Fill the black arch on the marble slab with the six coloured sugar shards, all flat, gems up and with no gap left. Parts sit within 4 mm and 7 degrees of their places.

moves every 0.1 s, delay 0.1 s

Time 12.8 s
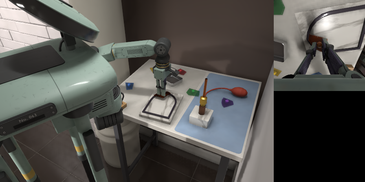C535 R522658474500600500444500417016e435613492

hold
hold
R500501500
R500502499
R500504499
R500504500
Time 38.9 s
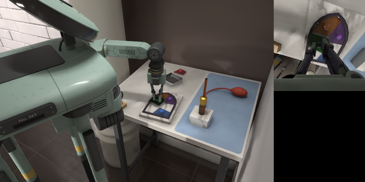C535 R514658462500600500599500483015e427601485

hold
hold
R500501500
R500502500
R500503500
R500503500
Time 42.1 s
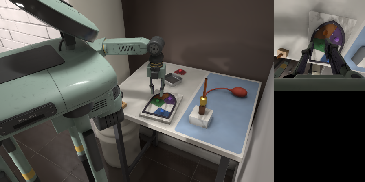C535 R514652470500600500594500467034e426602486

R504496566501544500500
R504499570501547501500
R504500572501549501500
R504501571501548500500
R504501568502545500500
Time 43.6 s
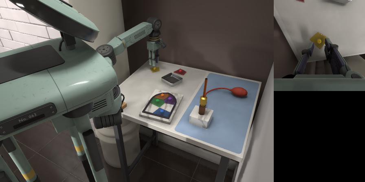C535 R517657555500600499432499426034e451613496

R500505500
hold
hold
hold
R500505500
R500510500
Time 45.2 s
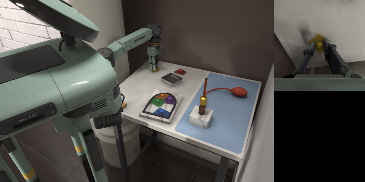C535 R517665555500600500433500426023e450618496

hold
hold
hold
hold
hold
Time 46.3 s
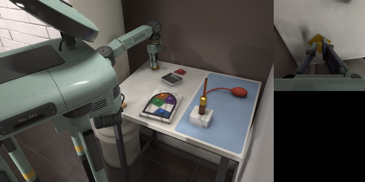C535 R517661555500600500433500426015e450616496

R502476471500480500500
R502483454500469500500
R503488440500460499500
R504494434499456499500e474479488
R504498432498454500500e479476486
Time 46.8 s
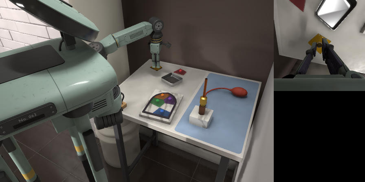C535 R519650532500600502481502402015e440608492

R503501433498454500500e484477487
R503501436498456499500e488481488
R504500436498456499500e492490493
R504500437498457500500e497498498
R504500436499456500500e502501501
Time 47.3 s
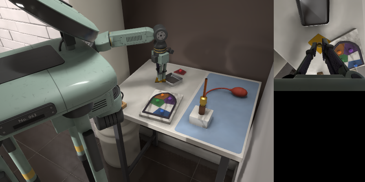C535 R521650496500600501560501420015e432597486

R504500436499456500500e506498501
R504501437499456499500e511499503
R504501438499458499500e518505508
R504502441499460500500e525513513
R503506457498470500500e523514511
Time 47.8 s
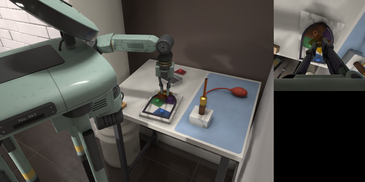C535 R524650462500600502599500489015e436597487

R502510472498480500500e515507506
R501513485499490500500
R500514494
R500511499
R500508500
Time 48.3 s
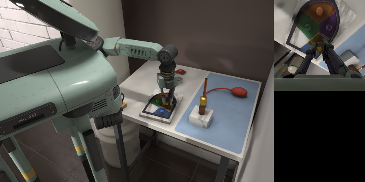C535 R525657451500600500599500515015e444600490

R500505500
hold
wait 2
R501500500
R501501500
R500502500
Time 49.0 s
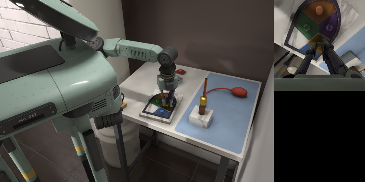C535 R525658451500600500599500515015e444601491

R500503500
R500504500
R500504500
R501503501
hold
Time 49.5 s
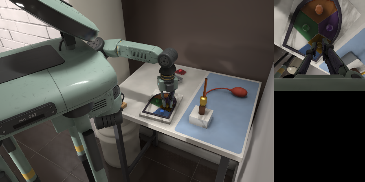C535 R525660451500600500599500515015e444601491

R501501501
hold
hold
R501501500500500500512
hold
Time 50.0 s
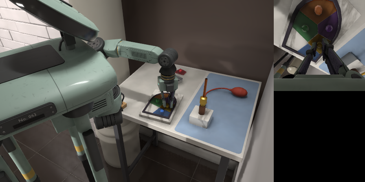C535 R525661452500600500599500515016e444602491

hold
hold
R500499500
R500496500
R500492500
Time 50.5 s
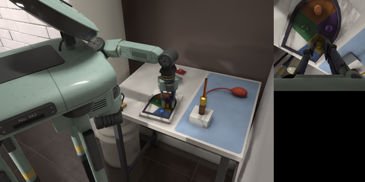C535 R526661452500600500599500515028e444602491

R500487502
R502483506500503500506
R507482518500510500500
R512483533500516500500
R519489550500525500500
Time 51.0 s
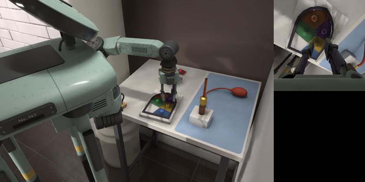C535 R528652458500600500600500504034e444601490

R523495561500531500500
R525499566500534500500e515515507
R526500570501536500500e517506504
R526501571502536500500e521505503
R526501571502536499500e525500501
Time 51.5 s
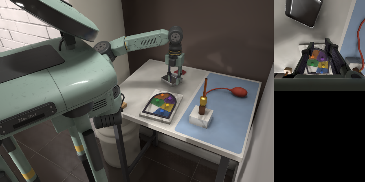C535 R540650492500600499585500447034e450608494

R527501571501537499500e531499500
R526499569502535499500e537500499
R525500566502533499500e541504497
R523502561502531499500e546506495
R518507549502525499500
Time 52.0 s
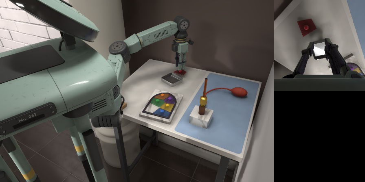C535 R552650529500600498535498406034e470610495

R513512534503518499500
R507514518503509500500
R504515508502503500500
R502512502
R500509501
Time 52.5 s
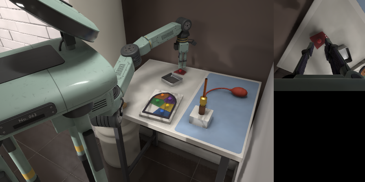C535 R557657542500600499513499401034e484614493

R500505500
hold
hold
hold
R500505500
R500511500
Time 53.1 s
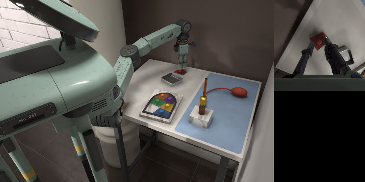C535 R557659542500600500514500401034e483615493

R500513500
R500512500
R500509501
R500506501
R500503500
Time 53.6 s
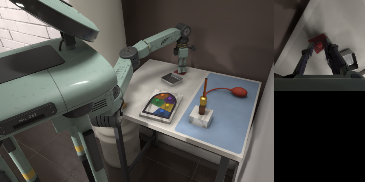C535 R557665543500600500514500401034e482618494

hold
hold
R500500500500501500466
hold
R500500500500500500500
hold
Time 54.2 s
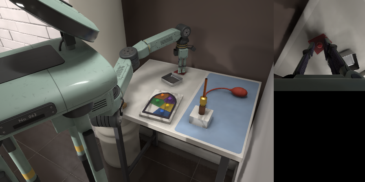C535 R557665542500600500513500401026e482618494

hold
hold
hold
hold
hold
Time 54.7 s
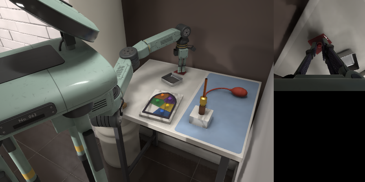C535 R557665542500600500513500401016e482618494

hold
R500496500
R500490500
R500483498
R498478495500502500500
R492476486500506500500
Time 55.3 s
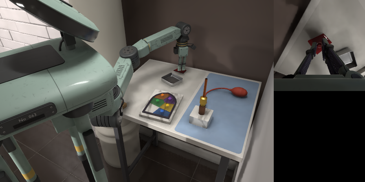C535 R557661542500600500513500401016e482616494

R484476475500511500500
R476482461500517500500
R470488448499522500500
R465494441499525501500e447489500
R463498437498527501500e449488496
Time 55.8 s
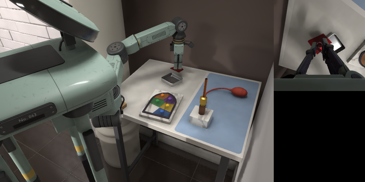C535 R547651525501600502488502401016e464611495

R462500435498528501500
R463501436498527501500
R464501438498526501500
R463501436498527501500
R463500437498527501500e470491489
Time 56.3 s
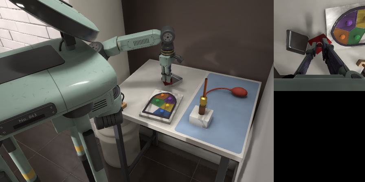C535 R528650490501600502441502419016e439608492

R464500438498527502500e473489489
R466501441498526501500
R469502447498523501500
R477506462499516501500
R486511475499511501500
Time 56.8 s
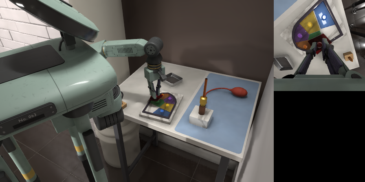C535 R510651458501600501410501456016e427607488

R493514487
R498514495499502500500
R500511499
R500508500
R500504500500500500500
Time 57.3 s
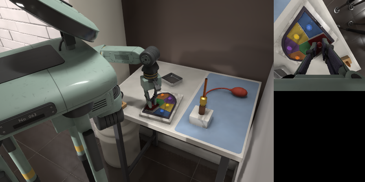C535 R506657451500600500406500465016e426611489

R500501500
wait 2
R500501500
R500502500
R500502500
R500502500
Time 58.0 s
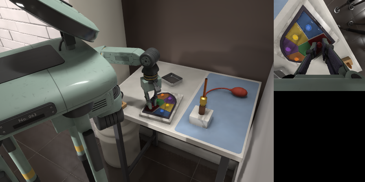C535 R506659451500600500406500465016e426612489

R500503500
R500503500
R500503500
R500503500
R500502500
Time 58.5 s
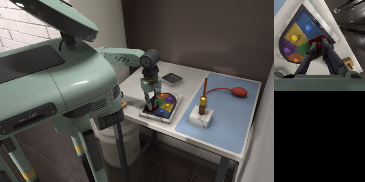C535 R506660451500600500406500465016e426613489

R500501500
hold
hold
R500501500500500500512
hold
hold
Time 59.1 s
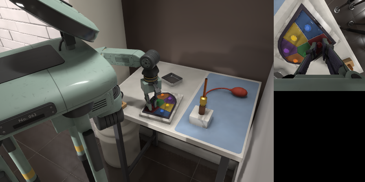C535 R506661451500600500406500465018e426613489

hold
hold
hold
R500488500
R500468500
R500444500
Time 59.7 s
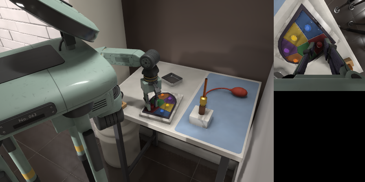C535 R506659451500600500406500465028e426612489

R500419500e508460488
R500405500500500501540e511453485
R500406499500500501540e521460489
R500426495502501498540e525475496
R499461488505501495540e515489499
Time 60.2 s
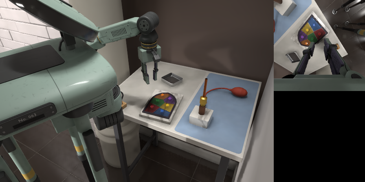C535 R506617451500600500406500465032e431593483

R498487479509500490540e505495498
R497496468515499484540e503495498
R497499461518500480540e510493499
R497500459518500479540e521489499
R497500466515500482540e522485496
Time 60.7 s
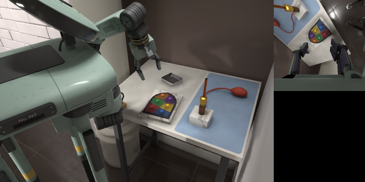C535 R505606437524595523410530469074e437589483

R498500475511500487537e521485495
R499499485506500493500e517490497
R500500494502501497500
R500500499
hold
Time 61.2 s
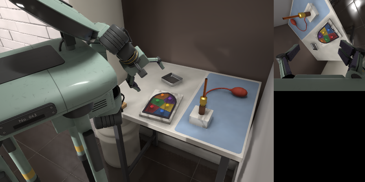C535 R505606425542582539419553477118e446583481

hold
hold
hold
hold
hold
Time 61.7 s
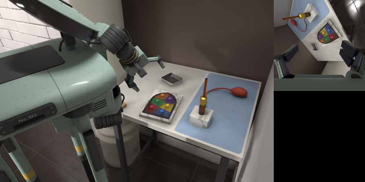C535 R505606425542582539418553477120e446583481

hold
hold
hold
hold
hold
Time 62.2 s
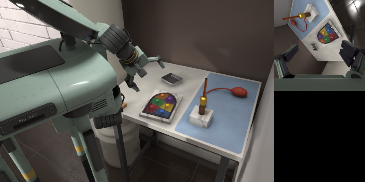C535 R505606425542582539418553477120e446583481

done
